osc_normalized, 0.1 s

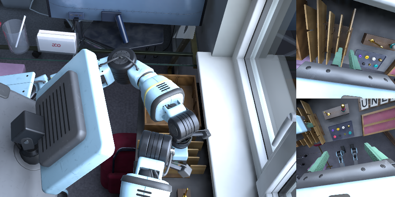R 495 -63 259, 0 0 -100, 0 -100 0, 110. L 595 107 108, 1 1 -100, 0 -100 -1, 21. Base. Camera 422 -515 1228, 6 61 -79, 100 -1 7

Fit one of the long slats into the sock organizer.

[0.000, 0.000, 0.000, 0.000, 0.000, 0.000, -1.00, -0.007, -0.001, -0.067, 0.000, 0.000, 0.000, 0.61, 0.000, 0.000, 0.000]
